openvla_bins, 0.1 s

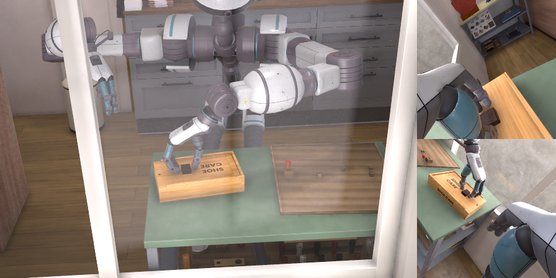R -348 -128 1964, 4 88 48, 44 41 -80, 119, tips 21 -14 152, 30 130 154, 6 130 155. L -73 80 1826, 3 87 49, 98 -11 14, 37, tips 21 -29 153, 30 -87 155, 6 -87 155. Camera 1002, -4 -88 -47

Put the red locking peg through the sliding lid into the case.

128 128 128 128 128 128 255 128 128 128 128 128 128 128 128 128 130 117 122 128 128 128 81 128 128 128 128 128 128 128 128 128
